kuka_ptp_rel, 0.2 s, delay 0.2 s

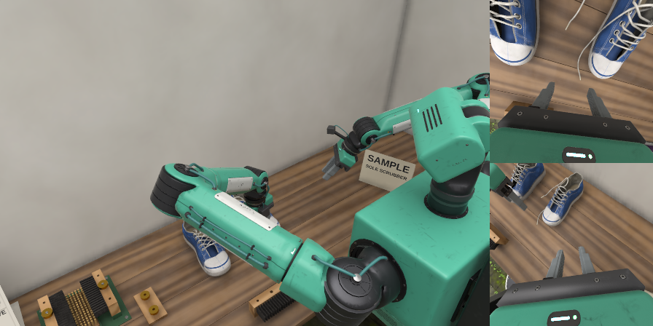R joints 113 58 -123 125 -99 42 20, 541 -197 221, 36 40 -84, 75 -66 1, 30. L joints 106 24 -127 102 -77 56 75, 554 91 121, -3 -6 -100, 12 -99 6, 66. Torso joints 639. Base. Camera -200 650 1073, 67 -46 -59, -58 -81 -3

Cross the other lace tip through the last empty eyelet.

R: PTP_REL {A1 -0.01, A2 -0.07, A3 0.02, A4 0.10, A5 -0.17, A6 0.03, A7 0.24}
L: PTP_REL {A1 -2.98, A2 -3.36, A3 -0.97, A4 -2.04, A5 -1.18, A6 -1.06, A7 5.42}
